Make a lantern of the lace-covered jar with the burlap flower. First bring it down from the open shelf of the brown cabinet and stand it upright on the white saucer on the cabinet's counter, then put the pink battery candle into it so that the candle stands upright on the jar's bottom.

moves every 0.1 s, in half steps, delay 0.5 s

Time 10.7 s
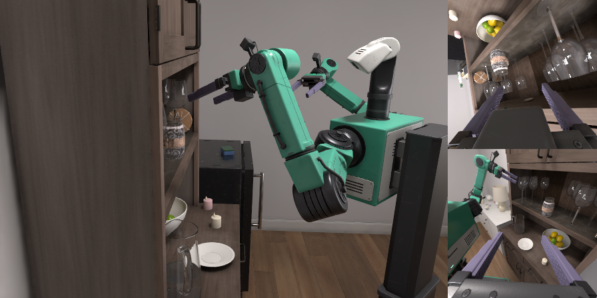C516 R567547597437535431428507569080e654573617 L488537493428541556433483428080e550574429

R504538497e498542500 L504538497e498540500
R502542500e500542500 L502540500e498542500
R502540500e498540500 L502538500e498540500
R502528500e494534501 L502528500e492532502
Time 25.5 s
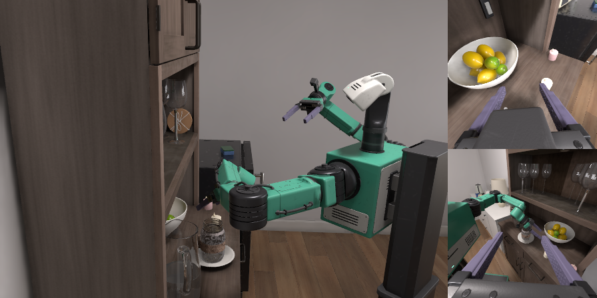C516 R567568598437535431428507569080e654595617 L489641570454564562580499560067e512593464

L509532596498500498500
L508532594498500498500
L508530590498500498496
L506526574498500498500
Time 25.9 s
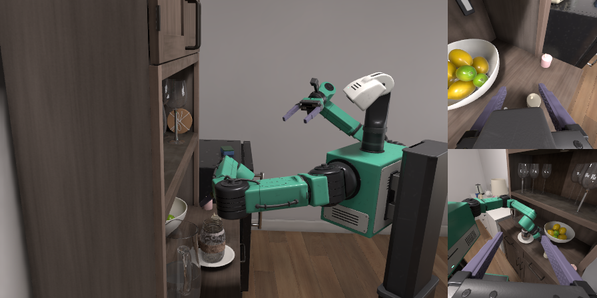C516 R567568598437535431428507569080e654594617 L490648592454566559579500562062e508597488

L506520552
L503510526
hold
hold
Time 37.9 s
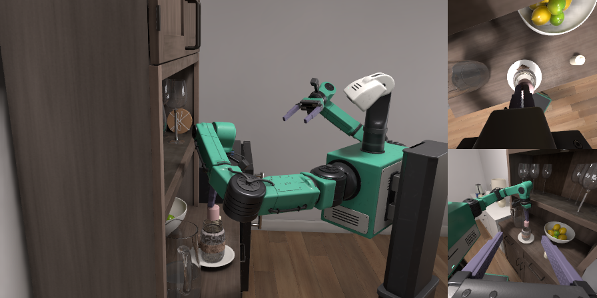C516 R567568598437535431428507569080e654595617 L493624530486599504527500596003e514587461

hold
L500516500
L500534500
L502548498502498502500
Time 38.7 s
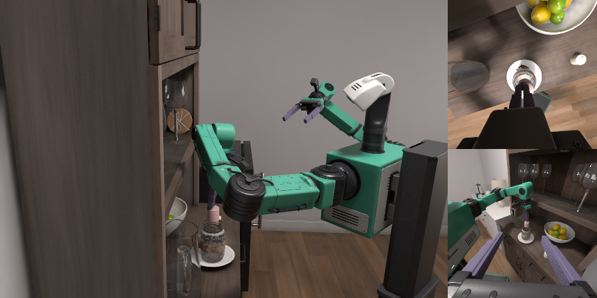C516 R567568598437535431428507569080e654595617 L492627530486599504527500596003e514587460

L505556503
L502556502
L500552502
L500542502
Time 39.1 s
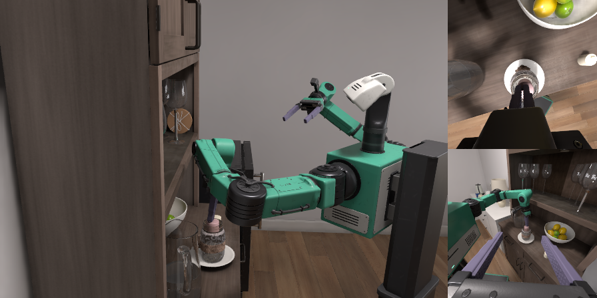C516 R567568598437535431428507569080e654595617 L493640530486599503526500596003e515589458

L500530502
L500522500
L500518500
hold
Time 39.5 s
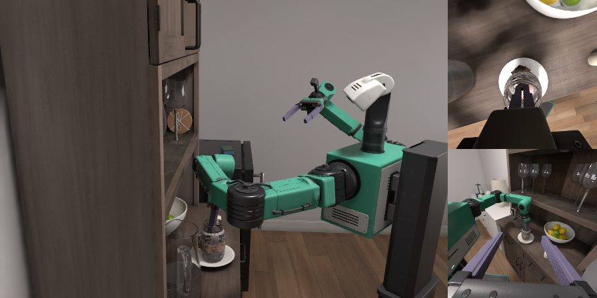C516 R567568598437535431428507569080e654595617 L493652531486599504526500596003e515591458

L502502500
hold
hold
L500502498500500500510
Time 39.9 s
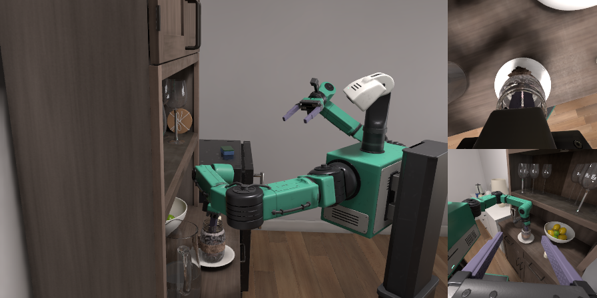C516 R567568598437535431428507569080e654595617 L492658532486599504526500596003e515592459

L502502498500500500509
hold
hold
L504486499
L506464499
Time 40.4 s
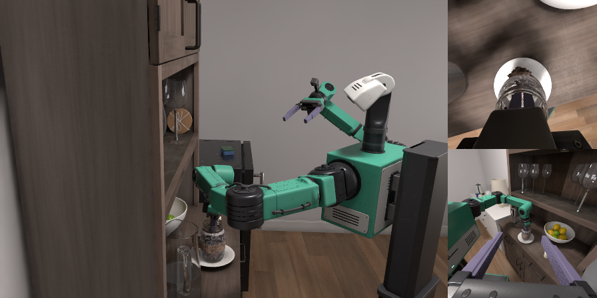C516 R567568598437535431428507569080e654595617 L492658532486599504526500596003e515592459

L509440496
L513422495
L515408495500500500507
L519398492500502502500
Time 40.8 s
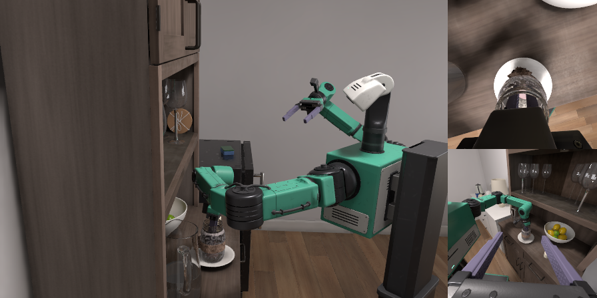C516 R567568598437535431428507569080e654595617 L493658532486599504526500596012e515592459

L524396489504506509540
L531398484506512521540
L533410481507514525532
L529430482506512521500
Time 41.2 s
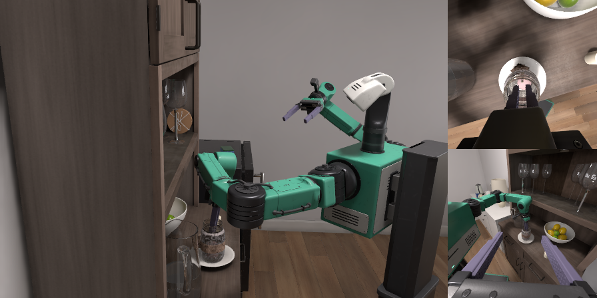C516 R567568598437535431428507569080e654595617 L495642531485599504526500596012e515590458

L518456488502508512500
L507480495501504504500
hold
L500500500
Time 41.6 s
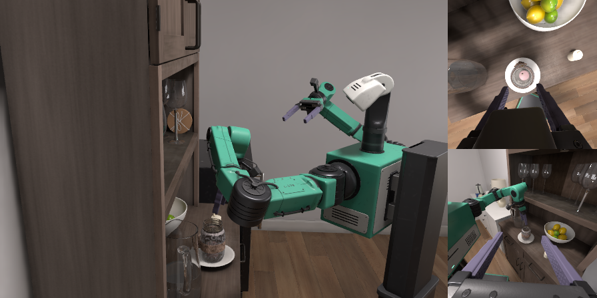C516 R567568598437535430428507569080e654595617 L501621528473596510533499594080e518587454

hold
hold
hold
hold
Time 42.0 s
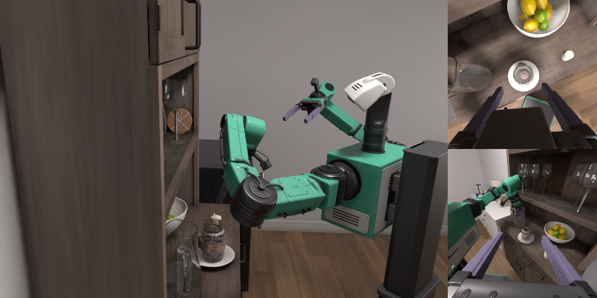C516 R567568598437535431428507569080e654595617 L503616527469594513537500593080e519586452

hold
hold
hold
hold
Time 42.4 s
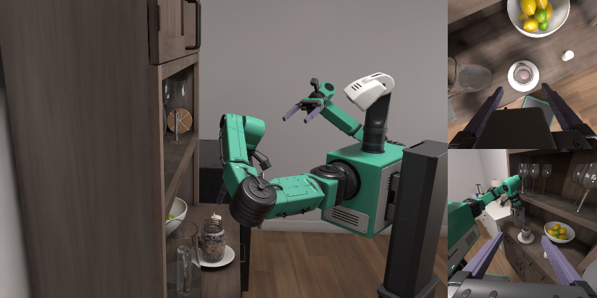C516 R567568598437535431428507569080e654595617 L503616527469594513537500593080e519586453

hold
hold
hold
hold
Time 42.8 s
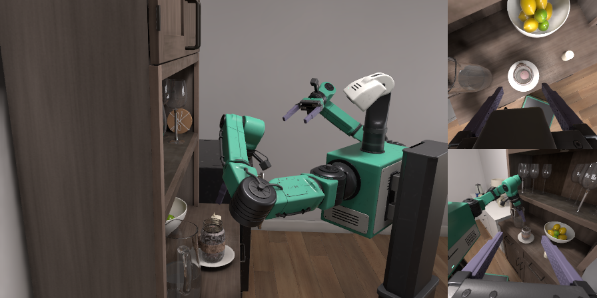C516 R567568598437535431428507569080e654595617 L503616527469594513537500593080e519586453

hold
hold
hold
hold
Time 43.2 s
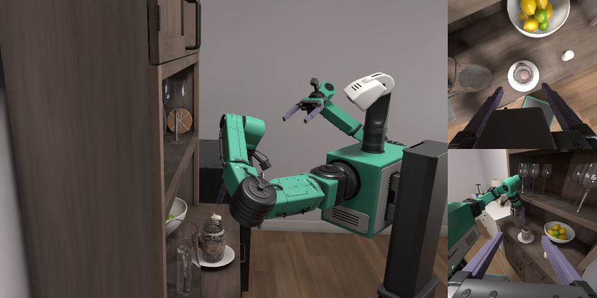C516 R567568598437535431428507569080e654595617 L503616527469594513537500593080e519586453

done
